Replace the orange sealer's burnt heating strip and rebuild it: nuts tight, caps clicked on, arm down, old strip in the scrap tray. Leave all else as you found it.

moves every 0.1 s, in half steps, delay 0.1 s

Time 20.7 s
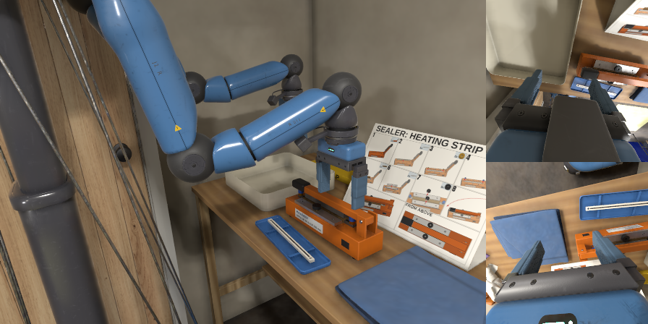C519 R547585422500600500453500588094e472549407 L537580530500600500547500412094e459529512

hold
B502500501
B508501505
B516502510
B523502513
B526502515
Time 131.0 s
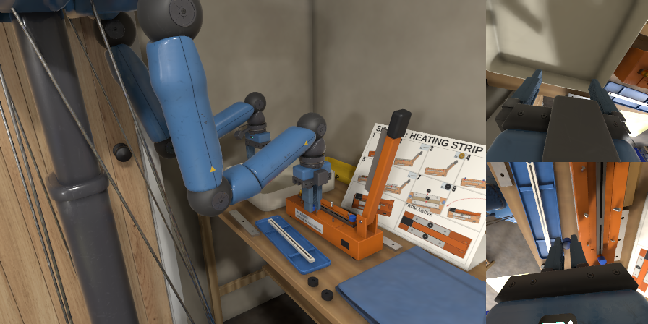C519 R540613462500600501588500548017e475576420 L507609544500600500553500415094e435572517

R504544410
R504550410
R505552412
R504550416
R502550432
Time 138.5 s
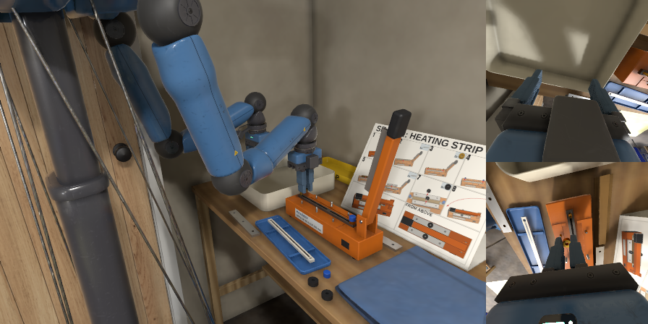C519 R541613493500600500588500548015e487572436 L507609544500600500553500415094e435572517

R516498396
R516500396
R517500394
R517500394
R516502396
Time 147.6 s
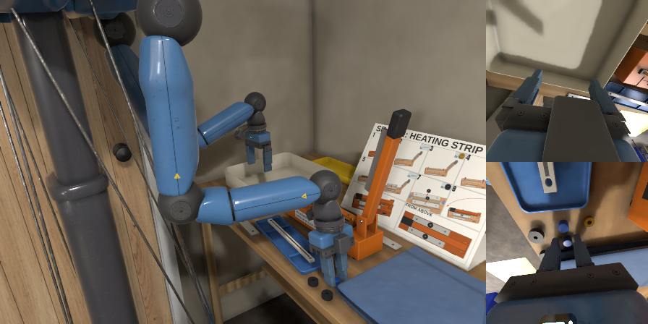C519 R545637419508598484588500548028e462576415 L507609544500600500553500415094e435573517

R501476502502500499497
R502466514502500499497
R506454530
R513448553
R516448571
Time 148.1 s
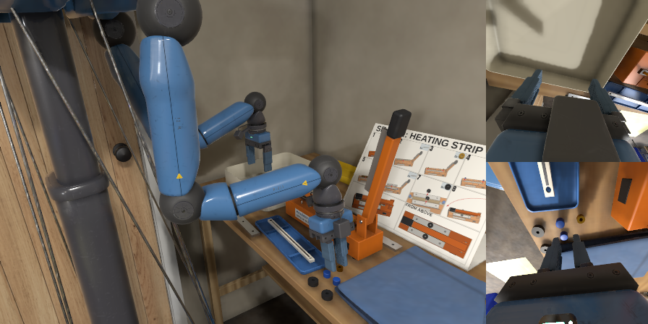C519 R546628423509598485588500548025e463576415 L507609544500600500553500415094e435572517

R519450583
R523450588
R528456588
R534464583
R550478570
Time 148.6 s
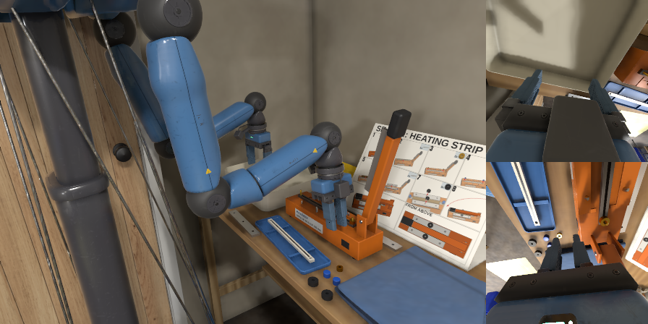C519 R552615446509598485588500548025e476576420 L507609544500600500553500415094e435572517

R561490555
R555498534
R539502516
R519500505
hold
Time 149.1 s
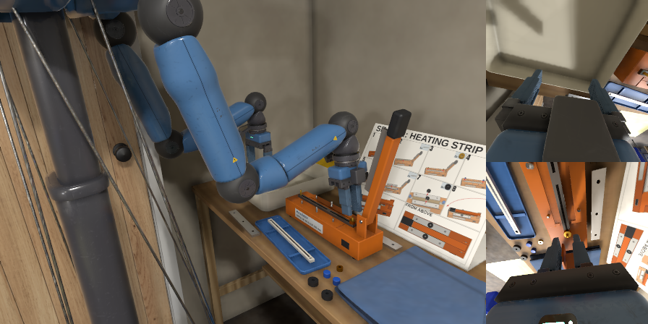C519 R565613457508598485588500547025e491572428 L507609544500600500553500415094e435572517

hold
hold
hold
hold
R500510500
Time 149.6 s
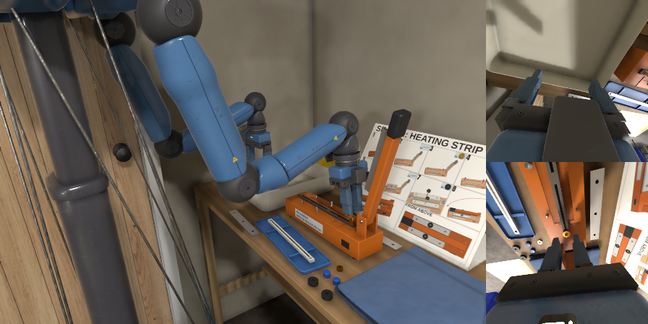C519 R566613457508599485588500548025e492572429 L507609544500600500553500415094e435572517

R500520500
R497528499
R499532498
R500524500500498500500
R500514500
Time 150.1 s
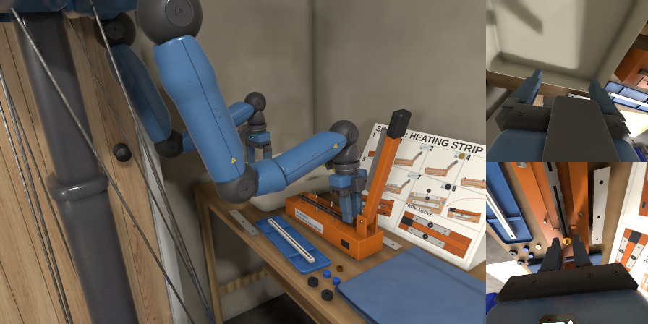C519 R565620456508599485588500548025e491573428 L507609544500600500553500415094e435572517

hold
hold
R500498500500500500495
hold
R500500500
hold
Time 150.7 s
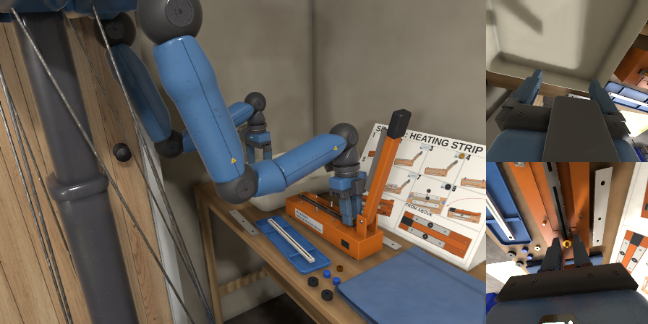C519 R565621457508599485588500548025e491573428 L507609544500600500553500415094e435572517

R500500500500500500495
hold
R500500500500500500495
hold
R500500500500500500495
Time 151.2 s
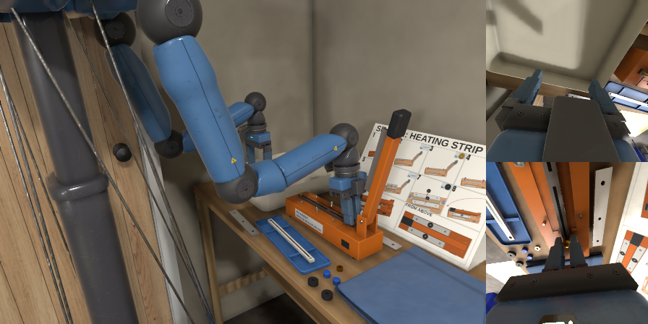C519 R565621457508599485588500548015e491573428 L507609544500600500553500415094e435572517

R500500500500500500504
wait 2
R500492500
R500484500
R500478500
R500474500
R495476498
R489482494
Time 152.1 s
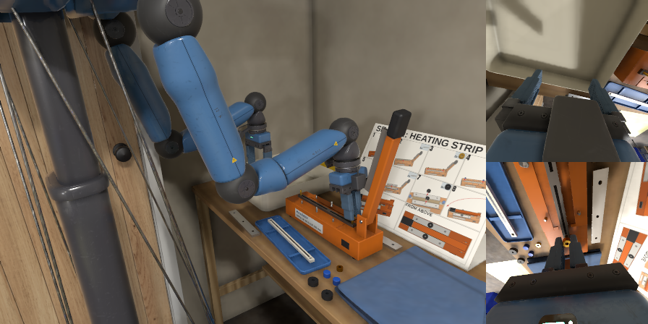C519 R566616457508599485588500548015e491573428 L507609544500600500553500415094e435572517

R468484481
R448486467
R437492448
R441502431
R462524423
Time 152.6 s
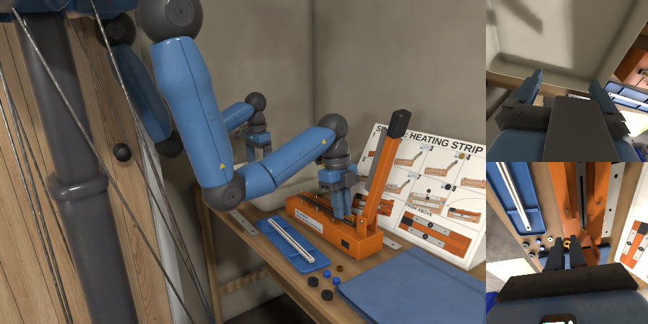C519 R556612449509599485588500548015e482575423 L507609544500600500553500415094e435572517

R487544421
R508560425
R519570431
R519572447
R515566462
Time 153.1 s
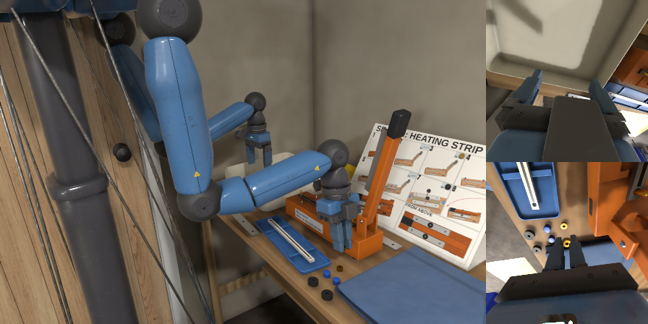C519 R553625429508599485588500548015e471576417 L507609544500600500553500415094e435572517

R507550480
R504536494
R502522499
R500510500500500500514
R500504500500500500511
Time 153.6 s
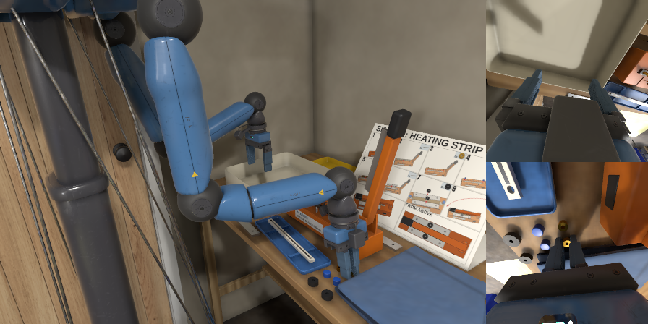C519 R555638423508599485588500548015e472576417 L507609544500600500553500415094e435572517

hold
hold
hold
hold
hold
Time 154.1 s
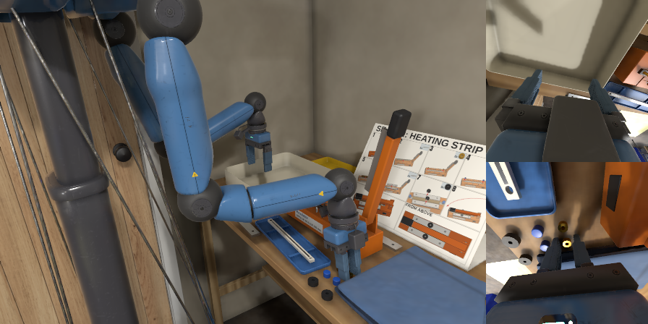C519 R555638423508599485588500548026e472576417 L507609544500600500553500415094e435572517

hold
R500492500
R500484500
R500480500
R499476503500500500496
R495464513
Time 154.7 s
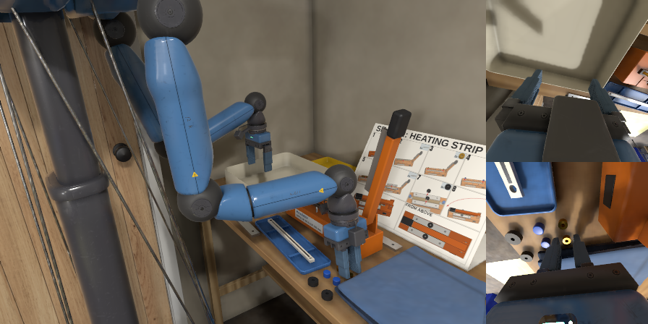C519 R555636424508599485588500548026e471576417 L507609544500600500553500415094e435572517

R489450526503500503500
R481442549509500505500
R474438569511500506500
R472440579511500506500
R475446586511500506500
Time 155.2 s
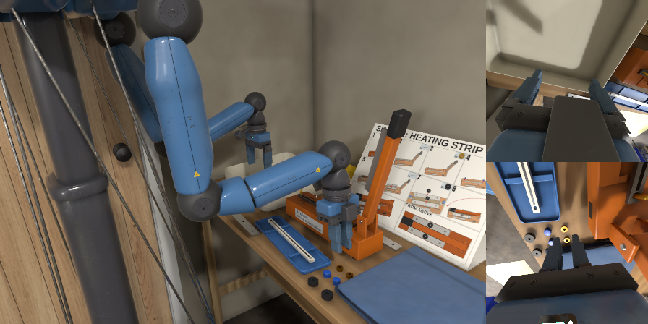C519 R551622434506599490588500548022e472576417 L507609544500600500553500415094e435572517

R486458592
R498474596503502503500
R511488599
R517498603501500502500
R518502603503500503500
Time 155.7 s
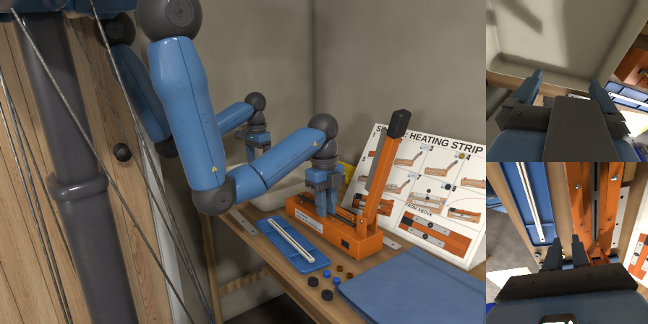C519 R548612459503600495588500548022e480575423 L507609544500600500553500415094e435572517

R516502597508500503500
R513502573508500503500
R506502547508500503500
R503500523
hold
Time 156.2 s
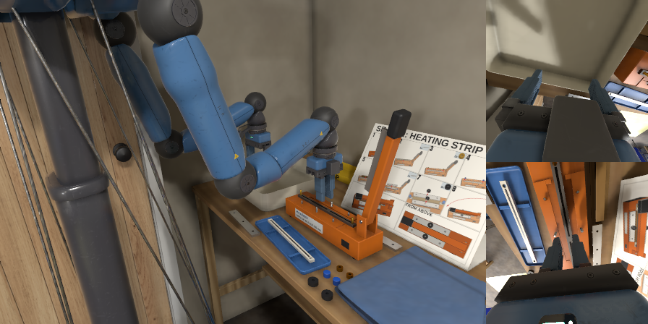C519 R552613481500600499588501548022e490572433 L507609544500600500553500415094e435572517

hold
R500508500
R500516500
R500526500
R500534500
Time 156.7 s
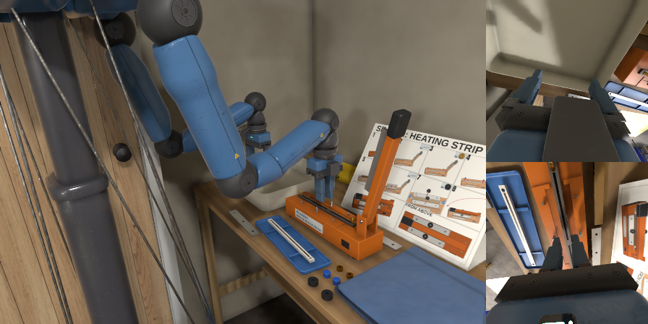C519 R552615482500600500588500548022e490572433 L507609544500600500553500415094e435572517

R499532498
R499526498
R500516500
R500510500
hold
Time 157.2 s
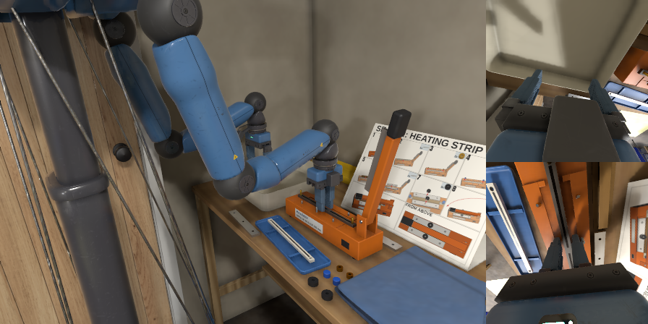C519 R552622481500600500588500548022e490572432 L507609544500600500553500415094e435572517

hold
R500500500500500500493
hold
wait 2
R500500500500500500493
hold
